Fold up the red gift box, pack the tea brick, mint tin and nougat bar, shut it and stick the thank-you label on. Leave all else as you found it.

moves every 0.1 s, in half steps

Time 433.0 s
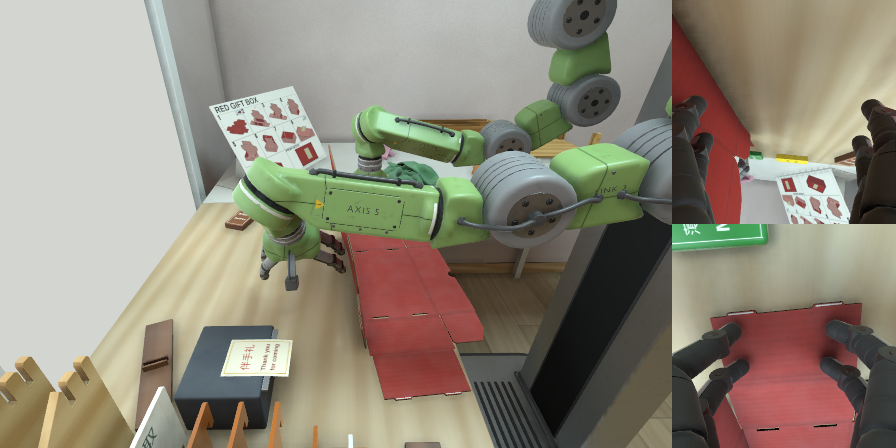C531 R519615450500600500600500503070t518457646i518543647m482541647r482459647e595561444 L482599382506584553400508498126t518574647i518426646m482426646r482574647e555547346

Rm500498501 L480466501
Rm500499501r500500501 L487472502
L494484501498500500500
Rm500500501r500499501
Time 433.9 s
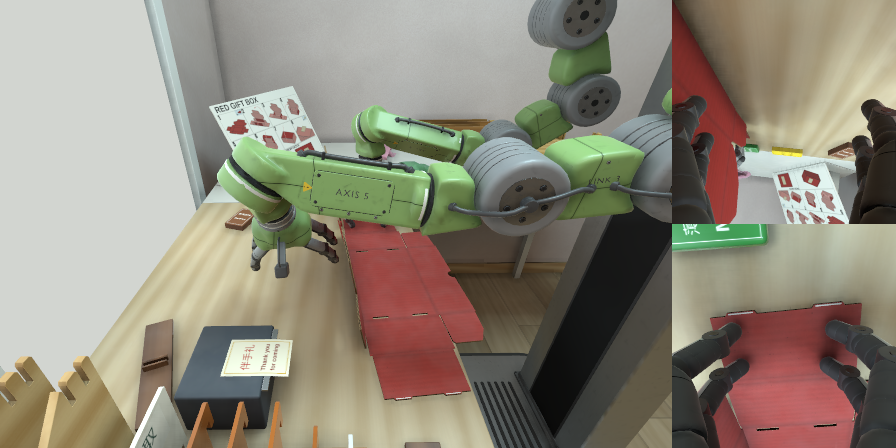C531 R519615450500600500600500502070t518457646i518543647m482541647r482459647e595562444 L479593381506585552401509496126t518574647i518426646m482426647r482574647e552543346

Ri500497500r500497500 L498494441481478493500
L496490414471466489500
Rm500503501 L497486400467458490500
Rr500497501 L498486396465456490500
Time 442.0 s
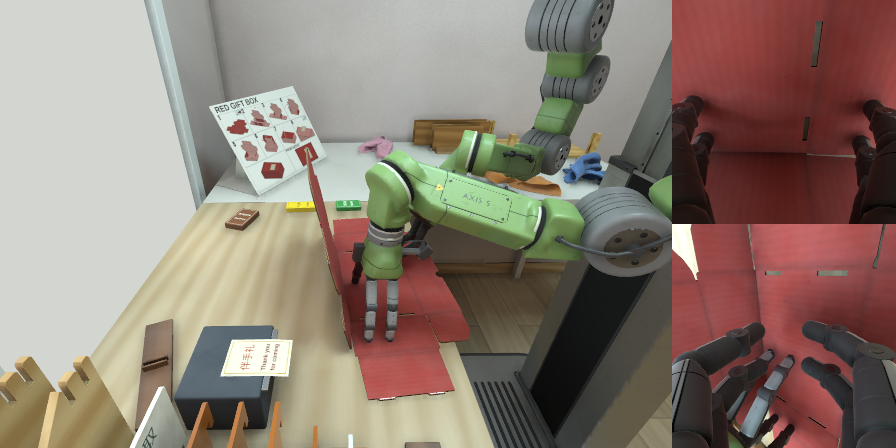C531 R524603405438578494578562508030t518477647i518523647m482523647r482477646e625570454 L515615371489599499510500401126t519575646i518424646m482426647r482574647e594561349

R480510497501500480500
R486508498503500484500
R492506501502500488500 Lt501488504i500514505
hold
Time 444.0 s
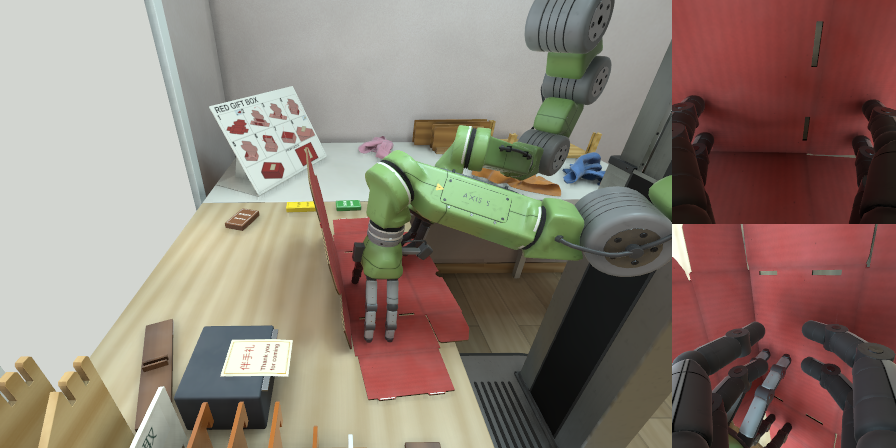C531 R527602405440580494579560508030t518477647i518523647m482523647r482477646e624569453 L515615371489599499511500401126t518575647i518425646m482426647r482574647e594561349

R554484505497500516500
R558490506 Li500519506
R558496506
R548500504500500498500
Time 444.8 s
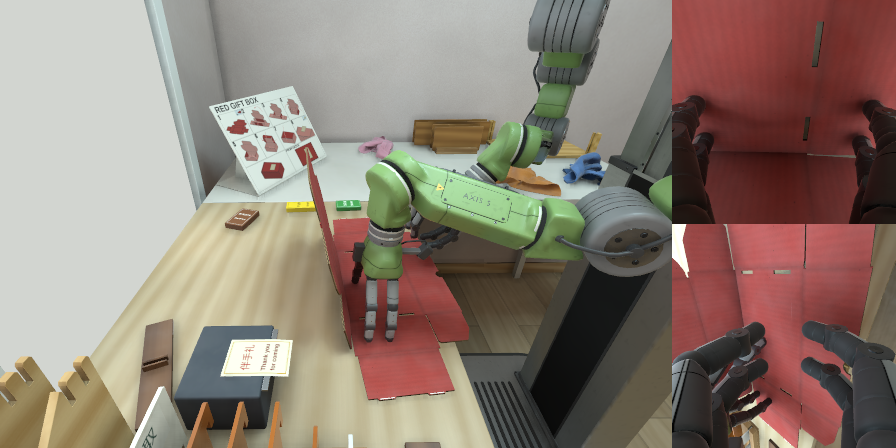C531 R544599407435576493576565508030t518477647i518523647m482523647r482477646e632563470 L515615371489599499511500401126t518575646i518425646m482426647r482574647e595561349

Lt501487504
R500502500 Li500520505
R513506498502502502500 L508522499500504500500
R527514497501502506500e486508534 L510522502500508500500e511506498
R550526494500504512500 L512522502498510500500t500486505
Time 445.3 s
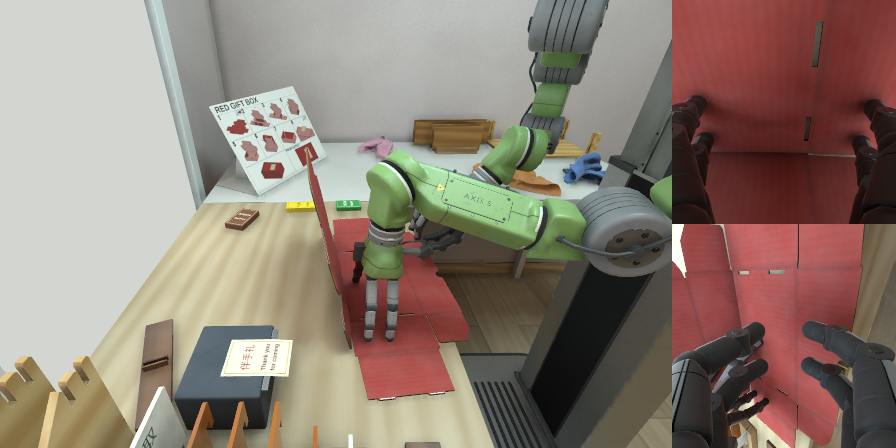C531 R546600407434575495575566507030t518477647i518523647m482523647r482477646e631564473 L515615371489599499509500400126t519575646i518427647m482426647r482574647e595561349

R566536495499508518500 L512522502498512500500
R565542497499506518500 Li500517505
R553544497497506516500 Li500516505
R531544497498504510500 L508524499t499487504i500515505
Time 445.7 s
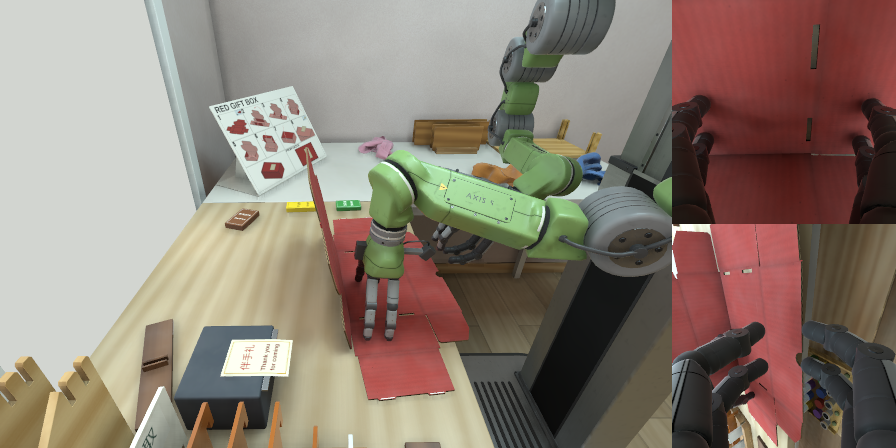C531 R560609406424565497565576503030t518477647i518523647m482523647r482477646e615564484 L516615371489599500505501400126t519574647i518429647m482426647r482574647e595561349

R513542496 Li500514505
R502534498 Li500513504
R498524498 Lt499488504i500512504
R498512500
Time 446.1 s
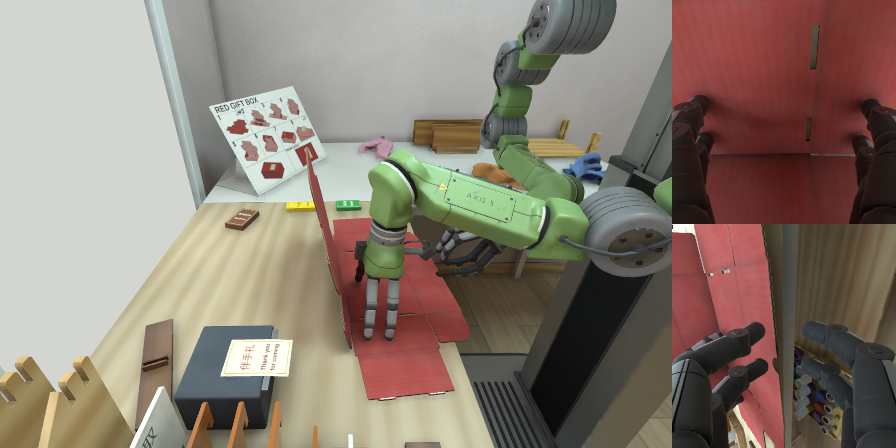C531 R562616406423564498564577503030t518477647i518523647m482523647r482477646e612565483 L516615371489599500505501400126t519573647i518429648m482426647r482574647e596561349

Lt499489503i500511503
Li500510503
hold
R498500500 Lt499490503i500509503
R492500501
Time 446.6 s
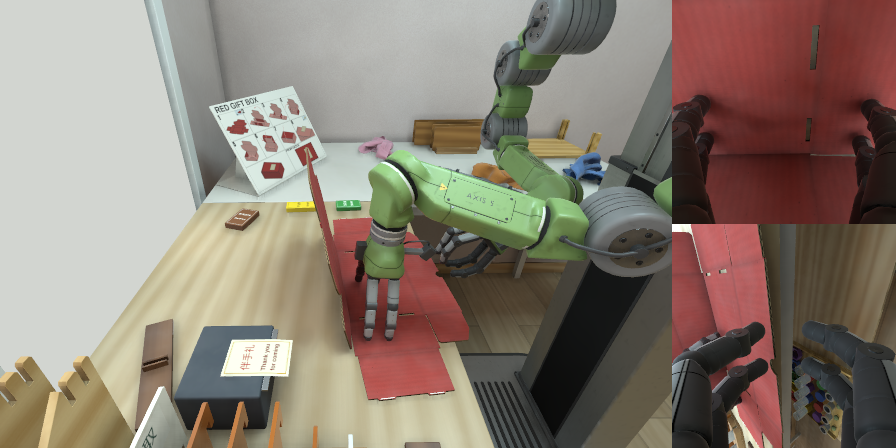C531 R561616406423564497564577503030t518477647i518523647m482523647r482477646e612565483 L516615371489599500505501400126t519573647i518429648m482426647r482574647e596561349

R484500499500498500500 Li500508502
R472502499500496500500 Lt499491503
R464502498500494500500 Li500507502
R460500497500492500500 Li500506502
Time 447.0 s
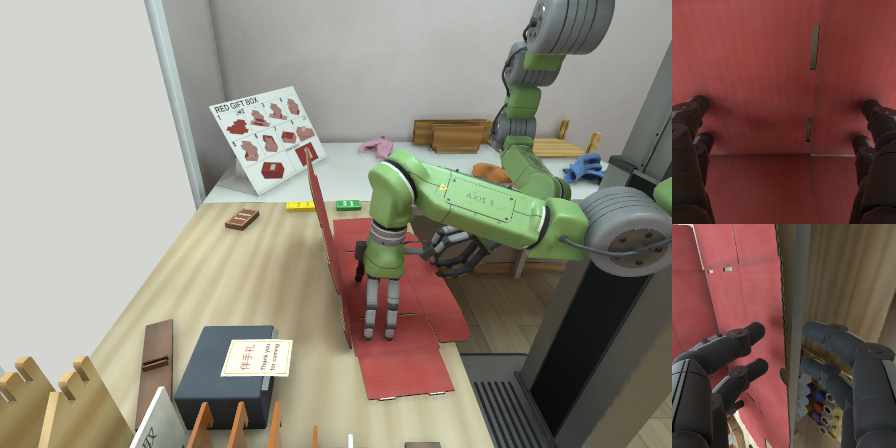C531 R555617405424564495564577505030t518477647i518523647m482523647r482477646e618565483 L516615371489599500505501400126t519573647i518429647m482426647r482574647e596561349

R462498498500492500500
R470498499 Lt498492503i500505502
R480496501500496502500
R490488500 Li500504502
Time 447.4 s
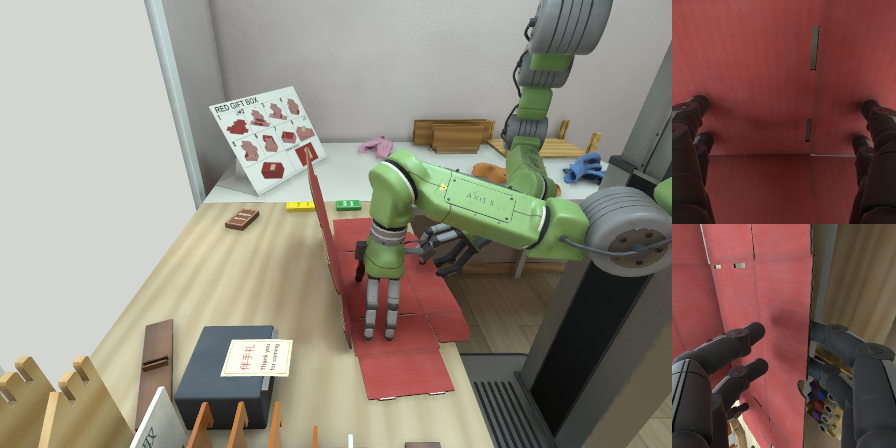C531 R550616405423564492563577508030t518477647i518523647m482523647r482477646e626566481 L516615371489599500506500400126t518573647i518429647m482426647r482574647e596561349

R494476499
R488462498 Lt499493502i500503501
R482454497 Lt499494502
R474452496i500496499 Li500502501
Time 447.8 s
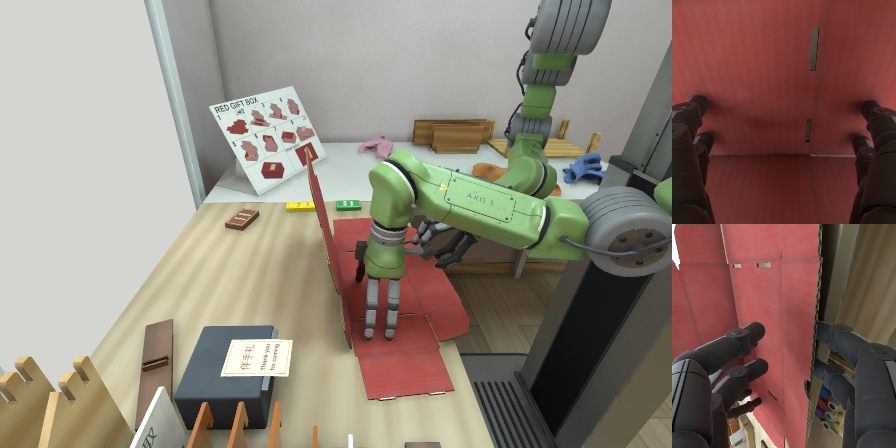C531 R548609405424564492564577508035t518477647i518528648m482527648r482477646e628565480 L516615371489599500505500400126t518573647i518428647m482426647r482574647e596561349

R466454494i500494498m500494498 Lt500494502
R458460495i500493498 Li500502501
R452468494i500492498m500493498 Lt500495502i500502501
R448478493500500500500i500492499m500493499
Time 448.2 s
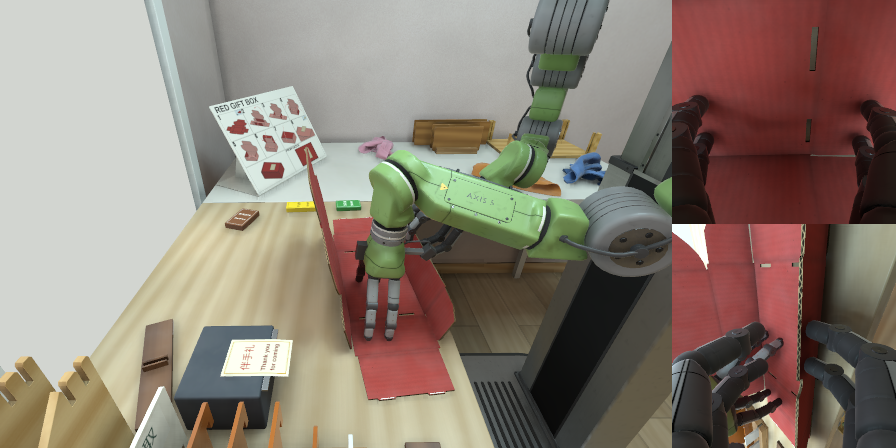C531 R539600404424564492564577508033t518477647i518526647m482526647r482477646e631566473 L516615371489599500505500400126t518573647i518428647m482426647r482574647e596561349

R444486492498500498500i500492499m500493499 Li500501501
R442496492499502492500m500493499 Lt500496501
R442504492502502488500i500493498 Li500501500
R446512493503500482500m500494499
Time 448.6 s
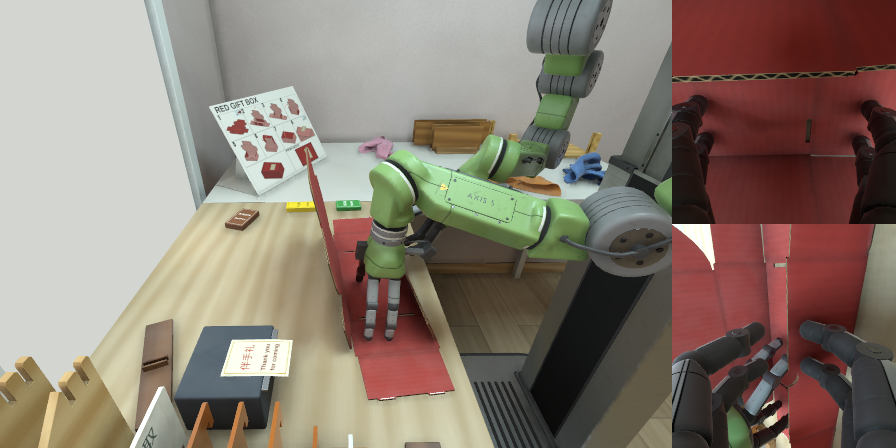C531 R528600403428570493569572508027t518477647i518520646m482523646r482477646e629569461 L516615371489599500505500400126t518573647i518427647m482426647r482574647e596561349

R454516494502500478500 Li500501500
R462516496502500476500i500502501 Lt500497501i500501500
R470516497502500476500i500504501 Li500500501
R476514496501500480500i500504501m500498500
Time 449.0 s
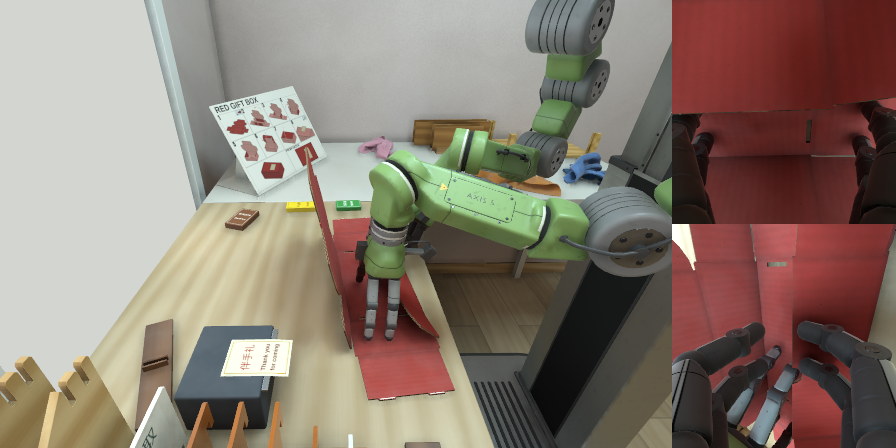C531 R522603402441581493580559509027t518477647i518520646m482521646r482477646e621570450 L516615371489599499505500400126t518574646i518426647m482426647r482574647e596561349

R480514497503500484500i500504501 Li500500501
R484514497502502490500i500504501 Li500501500
R486514498501502494500i500504502m500498501 Lt501497502
Ri500505502m500498501
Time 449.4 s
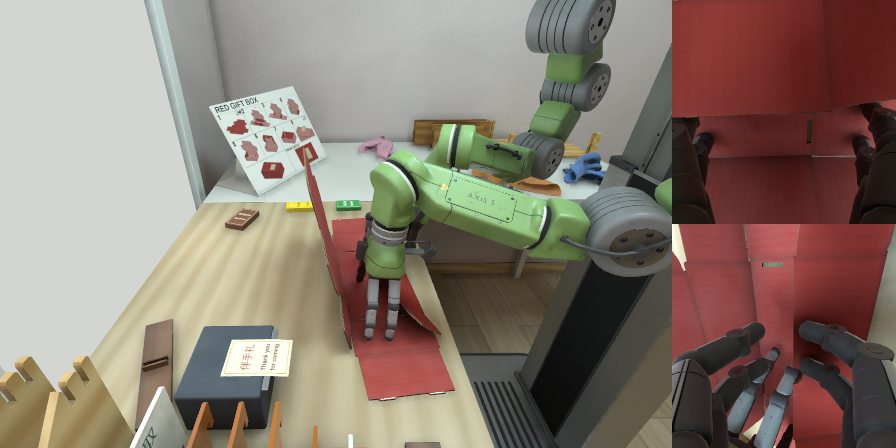C531 R521603402447585494584553510028t518477647i518521646m482522646r482477646e616569446 L516615371488599499504500400126t518574647i518426646m482426647r482574647e596561349

Rm500498501
Ri500505502m500498501
hold
Lt502497501i500502501
Ri500506502m500499501
Rm500499502
L504522499500502498500t501498501
Ri500506502 Lt501498500
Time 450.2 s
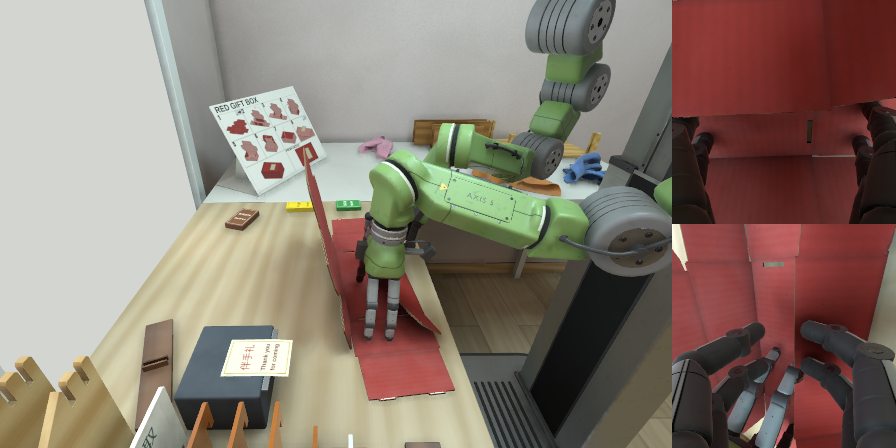C531 R521603402447585494584553510029t518477647i518522646m482523646r482477646e616569446 L516615371489599499504500400126t518574647i518426646m482426647r482574647e595561349

Ri500506502
hold
Ri500506502
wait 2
R496512499499502504500i500506502 Li500503501
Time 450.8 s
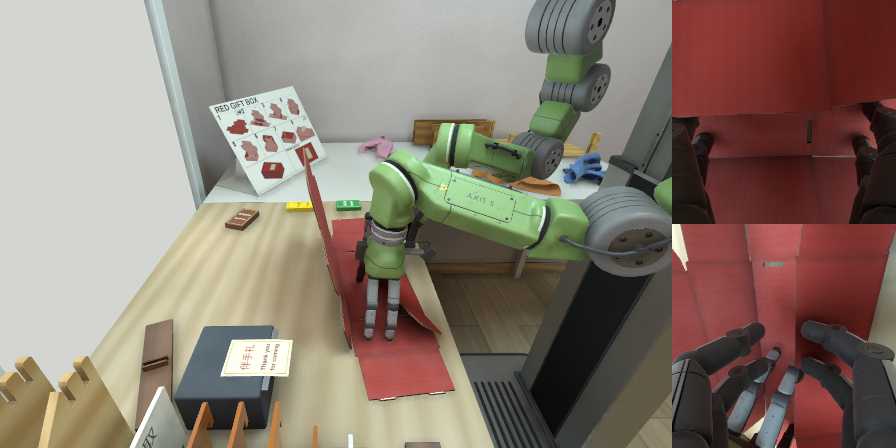C531 R521603402447585494584553510030t518477647i518523647m482523647r482477646e616569446 L516615371489599500504500400126t518574646i518426646m482426647r482574647e595561349

R504510501501502508500
R518502501500502514500i500507502
R532492503499502518500
R544488504499502518500i500503500 Lt501497502
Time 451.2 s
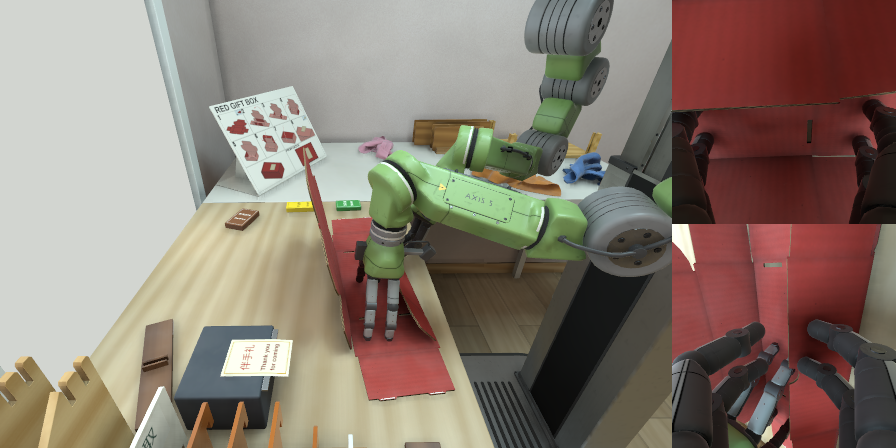C531 R525602402440580494579560509035t518477647i518528648m482520647r482477646e622569451 L516615371489599499504500400126t519574646i518425646m482426647r482574647e595561349

R552488505499500516500i500496499m500503501 L506522499
R560494506498500510500i500495498 Lt500496502
R560498506i500495499m500503500
R550500505500500498500i500497499 Li500504502
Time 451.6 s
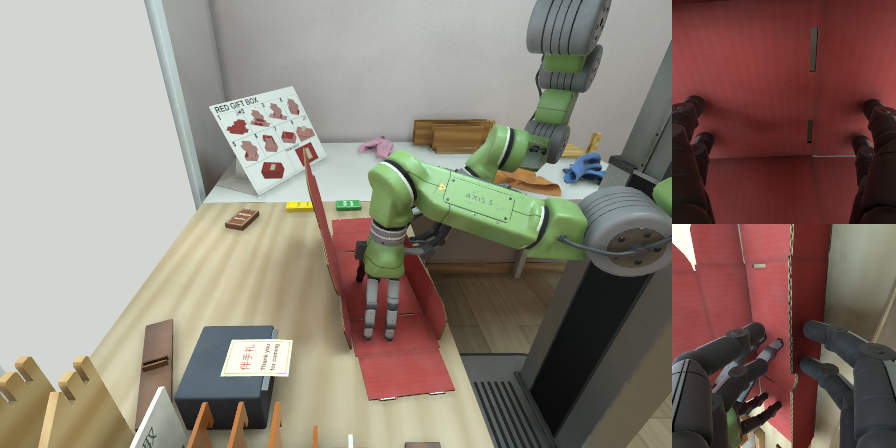C531 R537599404434575493574566508032t518477647i518525647m482523648r482477646e630566463 L516615371489599499504500400126t519574647i518425646m482426647r482574647e595561349

R536500502501500496500m500501499
R518500501501500496500m500500499
hold
hold
hold
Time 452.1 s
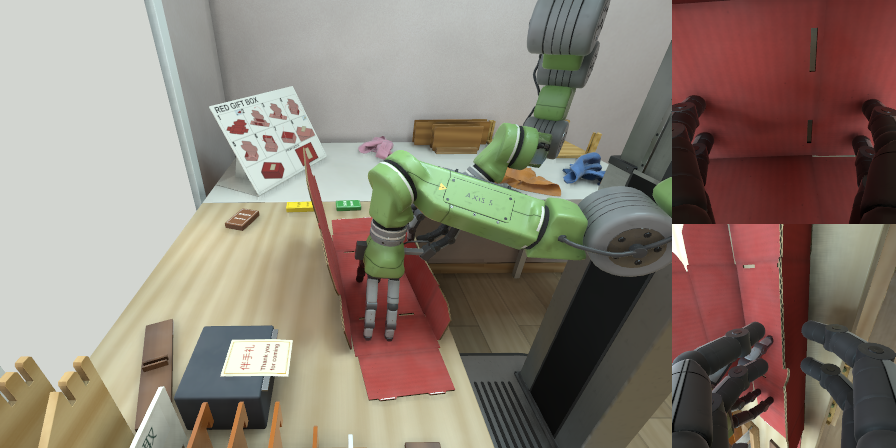C531 R542599405436576493576565508030t518477647i518523647m482523647r482477646e630565467 L516615371489599499504500400126t519574647i518426646m482426647r482574647e595561349

R500500498
L504522499
R496502497 L502522498 B499500501
R492502499 L498522500500502500500t500497501 B497498503
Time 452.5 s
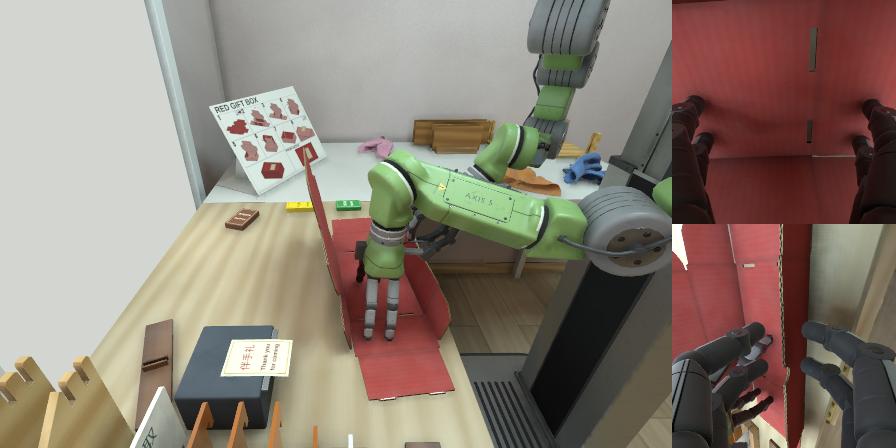C531 R542599404436576493576565509030t518477647i518523647m482523647r482477646e630565467 L516615371490599499504500400126t519574647i518425646m482426647r482574647e595561349

R490502498500502500500 L494522499i500505502 B495497504
R488500498500504500500 L490522498500504500500t499497501 B494495506
R486500498500504500500 L488522498 B492494508
R483500495500504500500 L484522499500504500500 B491492509
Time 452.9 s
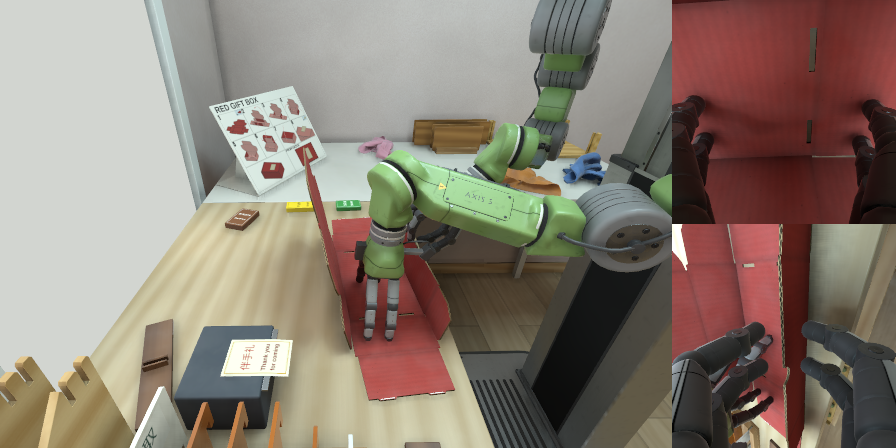C531 R542599404436576493576565508030t518477647i518523647m482523647r482477646e631565466 L516615371490599499504500400126t518574647i518425646m482426647r482574647e596561351

R480500497500504500500 L482522499500506502500 B490492510
R478500496500504500500 L480522499500506502500 B489491511
R477500494500504500500 L476522498500506500500 B488491511
R477500494500504500500 L476522498500506500500i500506502 B488490512
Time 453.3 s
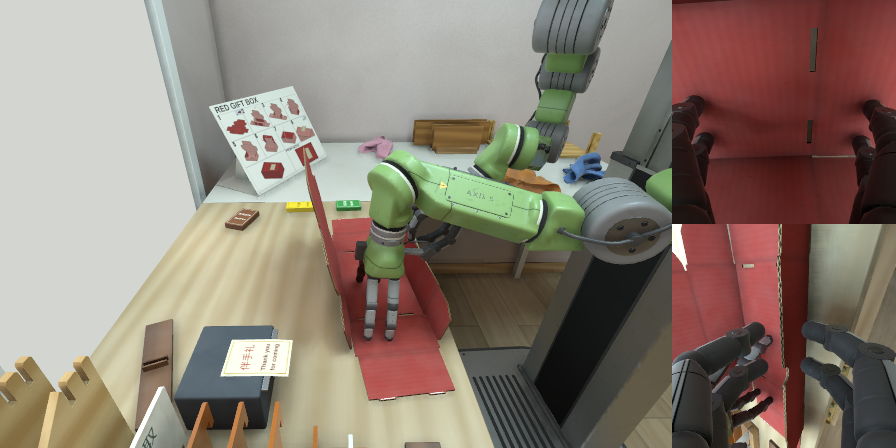C531 R542599404436576493576565508030t518477647i518523647m482523647r482477646e631567466 L516615371490599499504500400126t518574646i518425646m482426647r482574647e597560355

R477500494500504500500 L476522498500506500500i500506503 B488490512
R476502496500506500500 L478522498500506500500 B488490512
R476500496 L478522498500506500500 B489491511
R479500494500504500500 L480522499500506500500 B490492510
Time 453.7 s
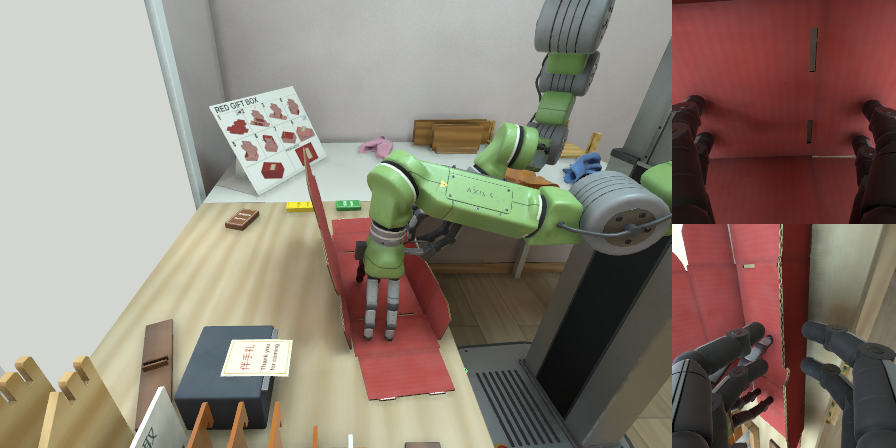C531 R542599404436576493576565508030t518477647i518523647m482523647r482477646e631568466 L516615371490599500504500400126t518574646i518426647m482426647r482574647e598559358

R483500495500504500500 L484522499500506502500i500506502 B490493509
R485502495 L486522500 B491494508
R487500496500502500500 L490522498500504500500 B493495507
R490500496 L494522499 B496496505
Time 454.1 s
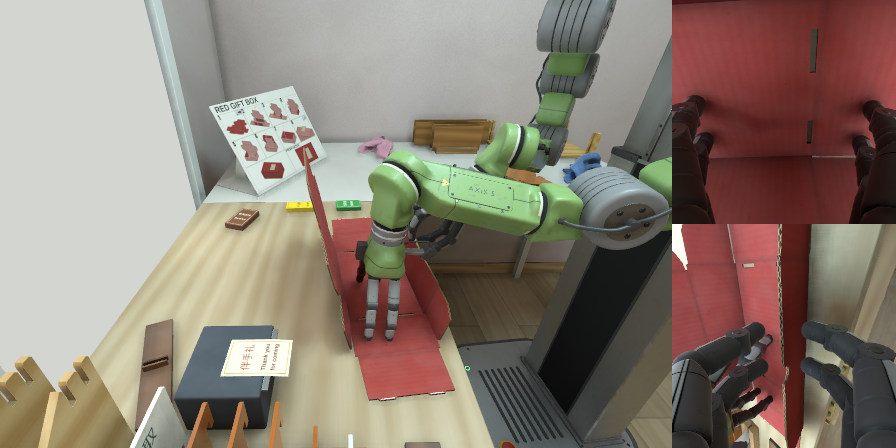C531 R542599404436576493576565508030t518477647i518523647m482523647r482477646e631569466 L516615371489599500504500400126t518575646i518426647m482426647r482574647e599559361

R492502497500502500500 L498522498 B497497503
hold
Lt500496502
hold
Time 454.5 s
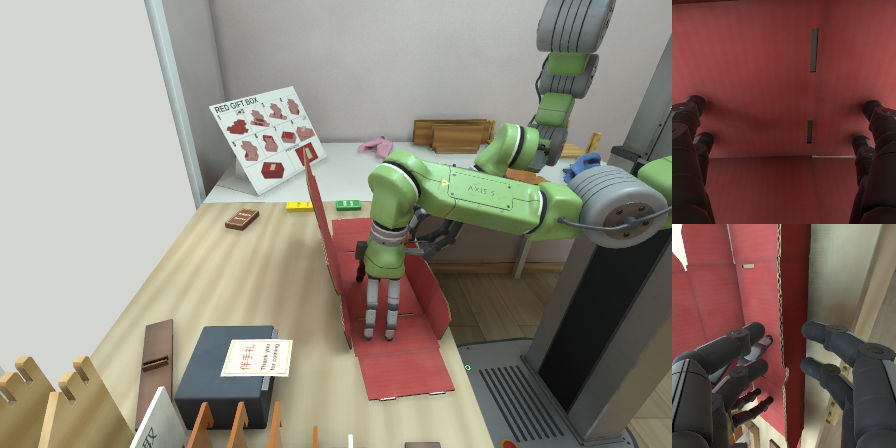C531 R542599404436576493576565508030t518477647i518523647m482523647r482477646e631569466 L516615371489599500504500400126t518575646i518426647m482426647r482574647e599558361

Li500506502
L506522499500502500500
hold
Lt501496501
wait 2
R502496513501500492500t500495500i500505500m500505500r500495500 L502488500500496500500t500493501i500507501m500505500r500495500
R505492531503500482500t500490500i500510500m500510500r500490500 L504472501500492502500t500489500i500512500m500511500r500489499
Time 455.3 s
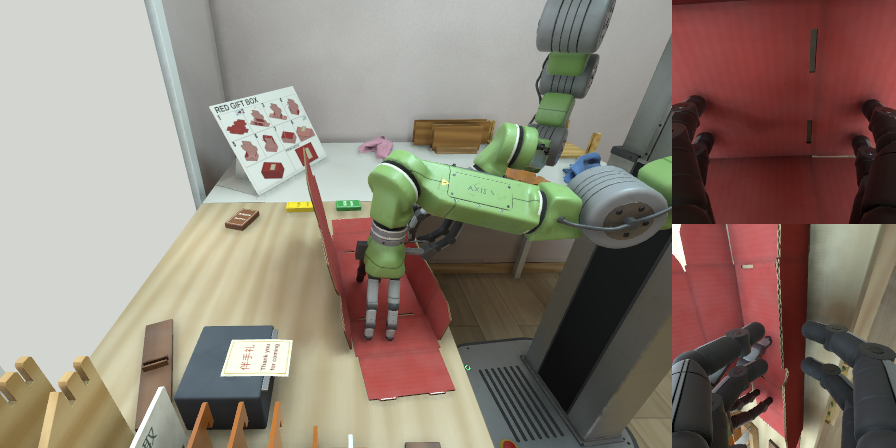C531 R542599405437578493577563508032t518476647i518524647m482524647r482476646e631569466 L516614371490599499505500400126t519572647i518428647m482427647r482573647e599558361

R511486555503500468500t500485500i500515500m500515500r500485500 L509446497501490504500t500489500i500511500m500511500r500489500
R518482574505500456500t500483500i500517500m500517500r500483500 L520428491500490502500t500492499i500509499m500511499r500490499
R520478585506500450500t500485500i500516500m500516500r500484500 L527414482500500500500t500494500i500510500m500511500r500490500
R519478589507498448500 L531418473501514496500t500495500i500510500m500511500r500490500
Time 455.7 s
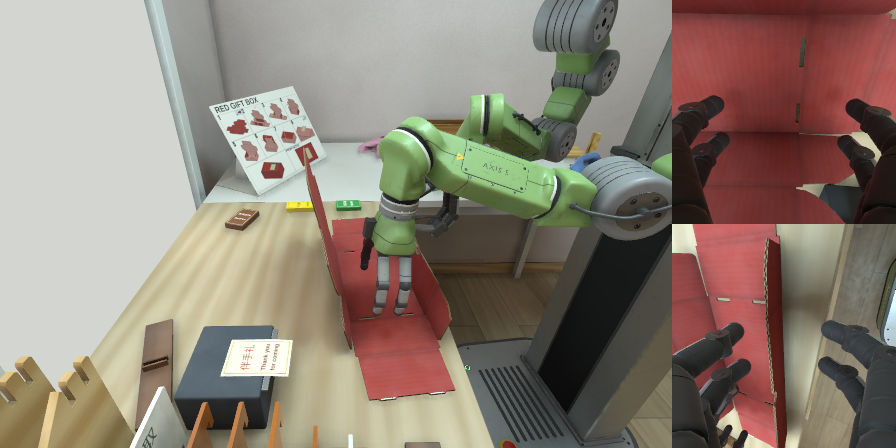C531 R546596420462593496592538510070t518456647i518542647m482542647r482458647e631563461 L519600369488599499510500400101t519559647i518442647m482443647r482558647e602554361

R515480578506498454500 L529440462503538494500t500494500i500510500m500505500r500490500
R510484561504500464500 L525466451503564494500t500493500i500504500m500505500r500496500
R500492533504500476500e468478484 L524484445503584496500t500492500i500503500m500504500r500496500
R488494508504500489500e464494488 L524496443504594501500t500497501i500510500m500512500r500490500e502502488
